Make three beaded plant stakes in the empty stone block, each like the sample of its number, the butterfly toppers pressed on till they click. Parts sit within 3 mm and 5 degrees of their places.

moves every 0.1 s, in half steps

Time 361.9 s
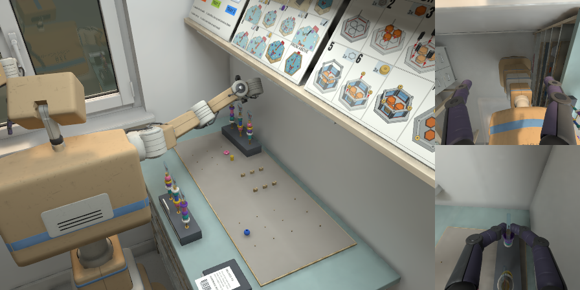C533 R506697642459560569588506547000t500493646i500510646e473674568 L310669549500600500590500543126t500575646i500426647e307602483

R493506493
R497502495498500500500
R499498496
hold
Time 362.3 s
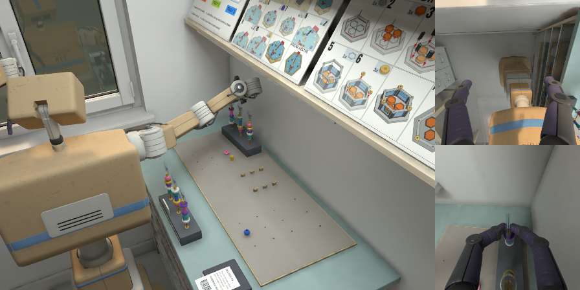C533 R506699642459562567588506547000t500493646i500510646e473675568 L310669549500600500590500543126t500575646i500426647e307602483

hold
hold
R498494498498500500500
hold
R498496498498500502500
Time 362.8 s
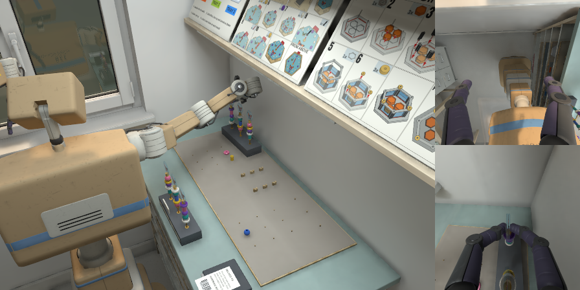C533 R506699642459563567588507547000t500493646i500510646e473674568 L310669549500600500590500543126t500575646i500426647e307603484

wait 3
R497498495
hold
hold
Rt500507497i500490496
Rt500499500i500499500
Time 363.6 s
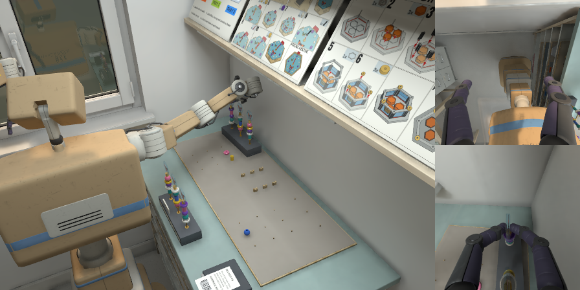C533 R506699642459563566588508547001t500493646i500510646e474674567 L310669549500600500590500543126t500575646i500426647e307602483

Rt500498500i500502500
Rt500496500i500504500
Rt500488500i500511500
Rt500482500i500518500
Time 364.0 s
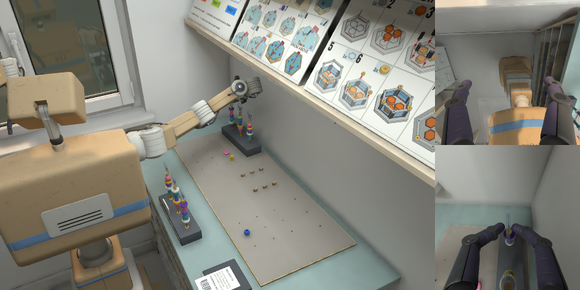C533 R506699642459563566588508547017t500484646i500517646e474674567 L310669549500600500590500543126t500575646i500426647e307603484

Rt500486500i500512500
hold
hold
hold
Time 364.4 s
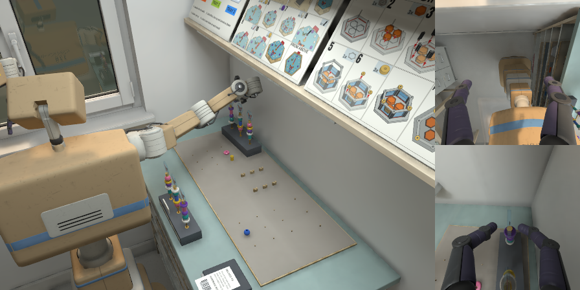C533 R506699642459563566588508547037t500473646i500527646e474674567 L310669549500600500590500543126t500575646i500426647e307602483

hold
hold
R499486494
R499466492
R502452486
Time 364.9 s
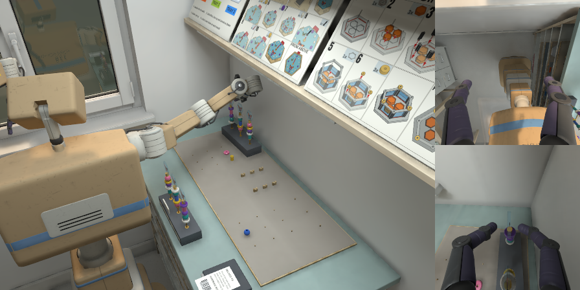C533 R506696642459563566588508547037t500473646i500527646e474672567 L310669549500600500590500543126t500575646i500426647e307602483

R508450479
R508456475
R506468479
R502482486
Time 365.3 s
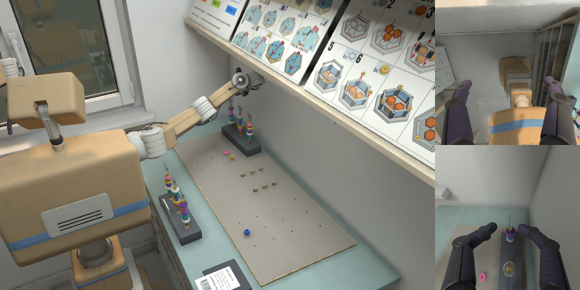C533 R507688638459563566588507547037t500473646i500527646e476669567 L310669549500600500590500543126t500575646i500426647e307602483

hold
R499494496
hold
hold
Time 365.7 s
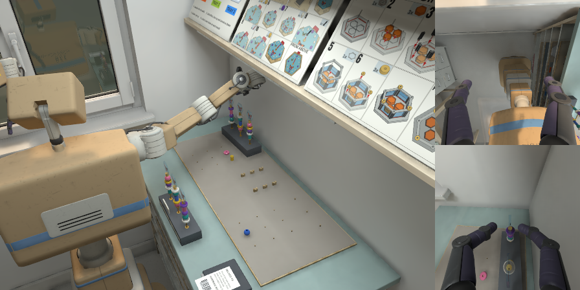C533 R508687638459563566588508547037t500473646i500527646e476668566 L310669549500600500590500543126t500575646i500426647e307603484

hold
R495506505501500496500t500505500i500495500
R489518516501500492500
R486526522504500490500t500505500
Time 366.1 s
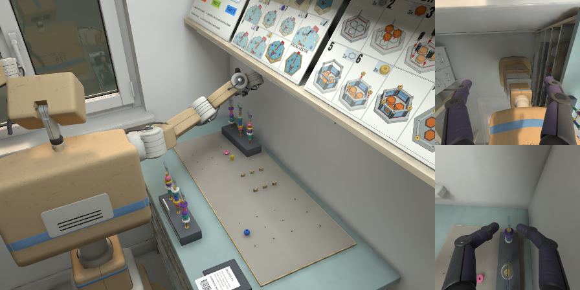C533 R507690640461564566588504547029t500477646i500523646e475670567 L310669549500600500590500543126t500575646i500426647e307602483

R486530522504500490500t500505500i500495500
R491532515501500492500t500505500i500495500
R495530505t500505500
R498522500t500505500i500495500
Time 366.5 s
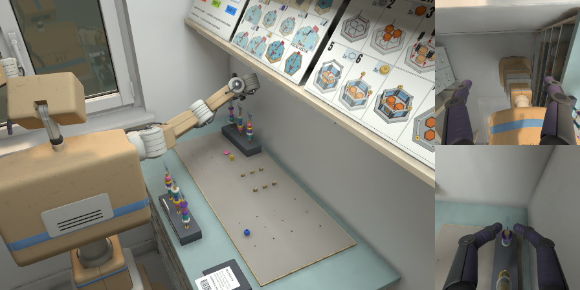C533 R506697644464565567588500548018t500483646i500518646e472674568 L310669549500600500590500543126t500575646i500426647e307602483

R498512498t500505500i500495500
R497504495t500505500
Rt500505500i500495500
Rt500505500i500495500
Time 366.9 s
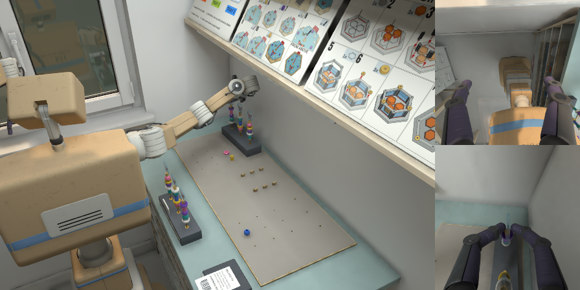C533 R506699644464565567588500548006t500490646i500513647e472675568 L310669549500600500590500543126t500575646i500426647e307602483

Rt500505500i500495500
Rt500505500i500495500
Rt500504498i500493497
Rt500508495i500486493
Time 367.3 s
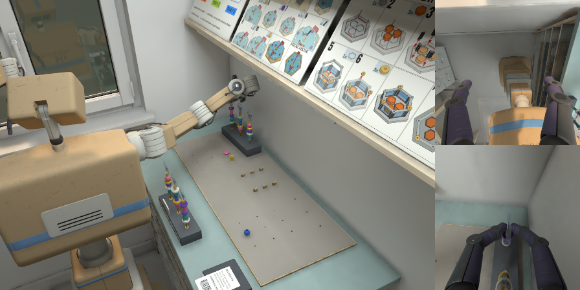C533 R506699644464565567588500548002t500492647i500511647e472675568 L310669549500600500590500543126t500575646i500426647e307602483

Rt500512493i500480490
Ri500482491
Rt500513494i500482491
R499492496502500498500
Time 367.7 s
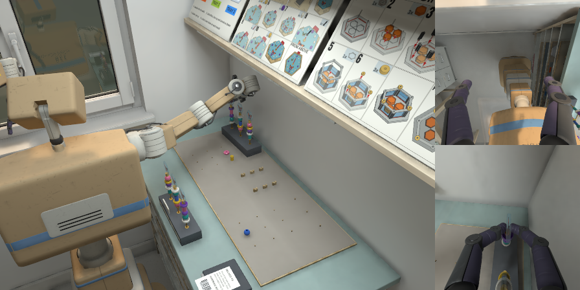C533 R506699644464565567588500548001t500492646i500510646e472675568 L310669549500600500590500543126t500575646i500426647e307602483

R499486494504500499500
R497486491509500497500
R497492491511500496500
R499496494511500496500
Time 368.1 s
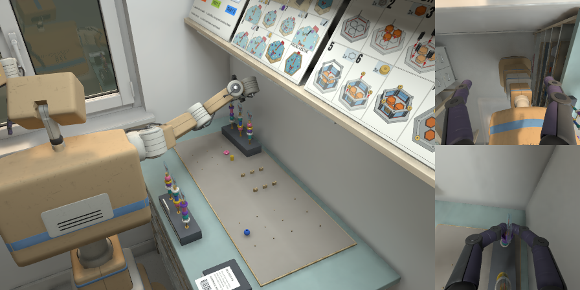C533 R506697643465562571588495547000t500493646i500510646e469677569 L310669549500600500590500543126t500575646i500426647e307602483

R499498494511500498500
R499498492511500496500
R497500491511500496500
R499502494509500497500
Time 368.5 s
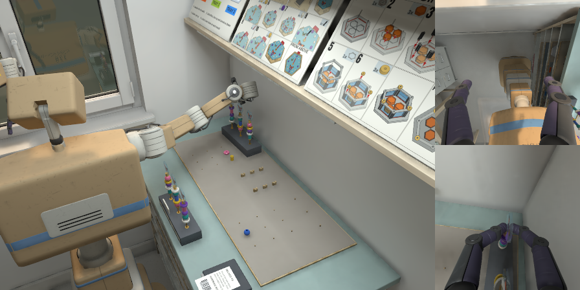C533 R506698643467556576588489547000t500493646i500510646e466681570 L310669549500600500590500543126t500575646i500426647e307602483

R499504494507500497500
R499504494
hold
hold
hold
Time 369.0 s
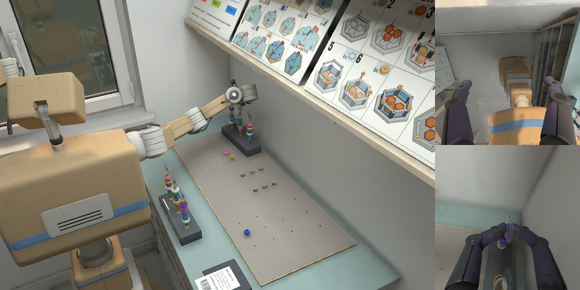C533 R506699642468555577588487546000t500493646i500510646e465682570 L310669549500600500590500543126t500575646i500426647e307602483

hold
hold
hold
R498496498
hold
R498496498
hold
hold
R498496498
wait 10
R500496498
hold
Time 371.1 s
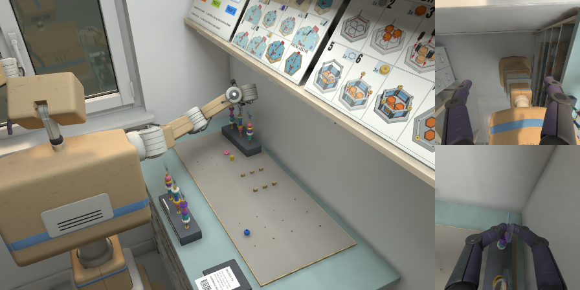C533 R506699643467555577588487546000t500493646i500510646e465682570 L310669549500600500590500543126t500575646i500426647e307602483

hold
hold
R499494496502500498500
R497492495
R497494495
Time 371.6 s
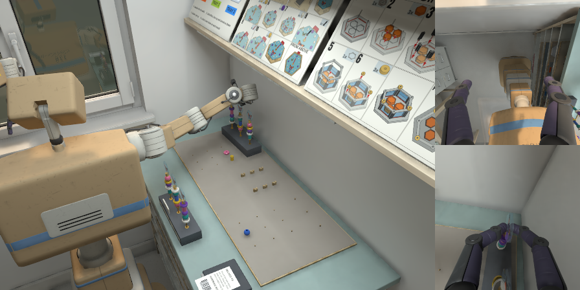C533 R506699643468555577588486546000t500493646i500510646e465682570 L310669549500600500590500543126t500575646i500426647e307602484

R498498498500500498500
R498498498
hold
hold
R499496496
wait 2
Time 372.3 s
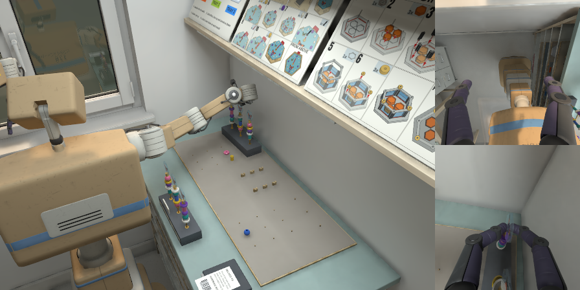C533 R506699643468555577587486546000t500493646i500510646e465682570 L310669549500600500590500543126t500575646i500426647e307602483

Rt500509496i500485493
Rt500503499i500495498
Rt500499500i500501500
Rt500497500i500503500
Rt500495500i500504500
Rt500481500i500517500
Rt500483500i500514500
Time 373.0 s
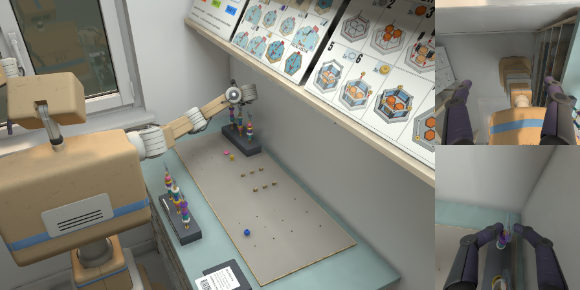C533 R506699643468555577587485546015t500484646i500516647e465682570 L310669549500600500590500543126t500575646i500426647e307602483

hold
Rt500497500
Ri500501500
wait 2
R499492496
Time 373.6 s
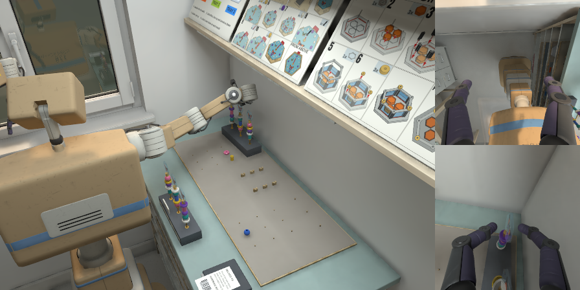C533 R506699643468555577587485546037t500473646i500527647e465682570 L310669549500600500590500543126t500575646i500426647e307602483

R499476494
R501460492
R505452483
R510452475
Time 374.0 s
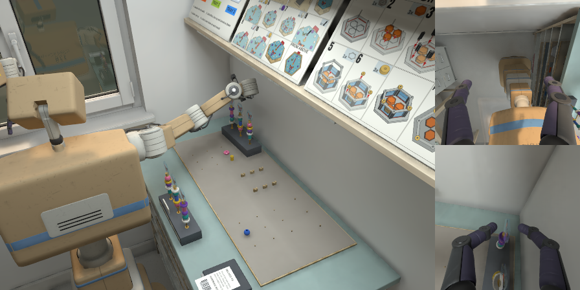C533 R507691641469555577587485546037t500473646i500527647e466680570 L310669549500600500590500543126t500575646i500426647e307602483

R508462477
R505476485
R501486492
hold
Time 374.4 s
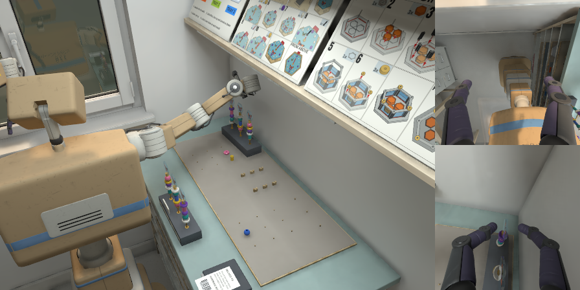C533 R508687638468555577587485546037t500473646i500527647e468678570 L310669549500600500590500543126t500575646i500426647e307602484

hold
R499496496
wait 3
R486486500504500501500
R471478503508498501500
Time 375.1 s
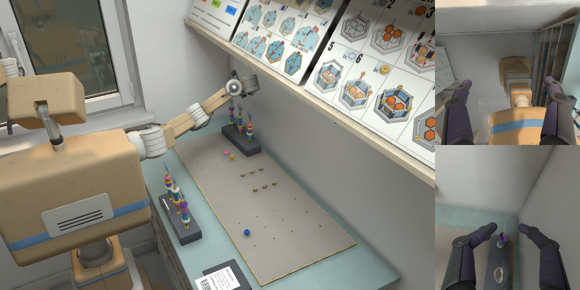C533 R507686639468554578587485546037t500473646i500527647e467678570 L310669549500600500590500543126t500575646i500426647e307602483

R458472507514498500500
R447468511516498501500
R437466513518496501500
R433468513520496501500
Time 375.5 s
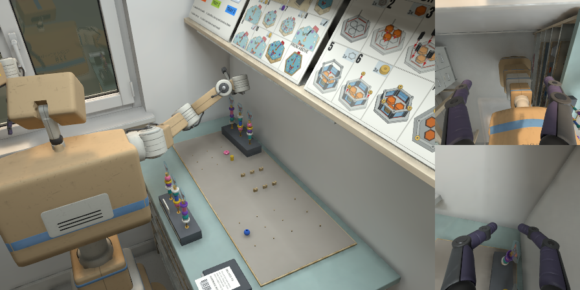C533 R494679642466543584587479546037t500473646i500527647e457680574 L310669549500600500590500543126t500575646i500426647e307602484

R433470513522496502500
R435470513520494501500
R447474511516494501500
R458480507514496500500
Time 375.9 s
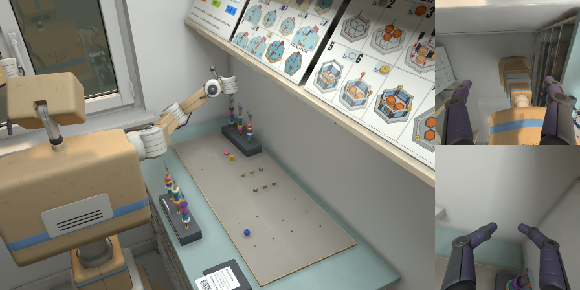C533 R482674646463531588585474545037t500473646i500527647e445680577 L310669549500600500590500543126t500575646i500426647e307602483

R471486503510498502500
R482490501
R492492501502498500500
hold
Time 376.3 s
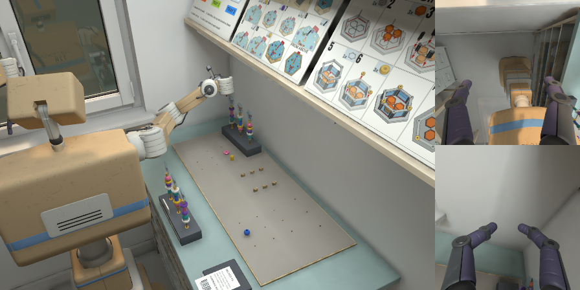C533 R478672647462528588585473545037t500473646i500527647e441679577 L310669549500600500590500543126t500575646i500426647e307602483

hold
R499496496
hold
hold
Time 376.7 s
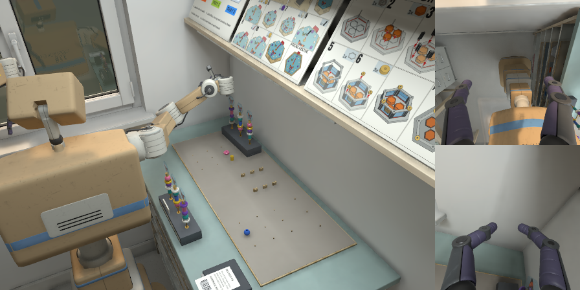C533 R478672647462528588585473545037t500473646i500527647e441679577 L310669549500600500590500543126t500575646i500426647e307602483

hold
hold
hold
hold
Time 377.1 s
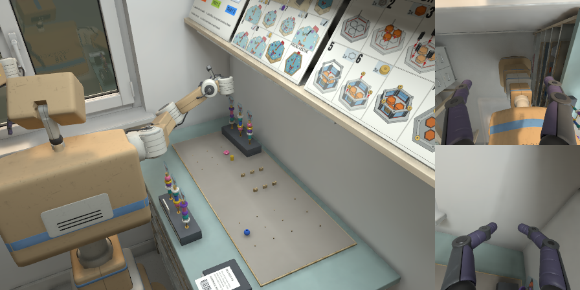C533 R478672647462528588585473545037t500473646i500527647e441679577 L310669549500600500590500543126t500575646i500426647e307602483

done
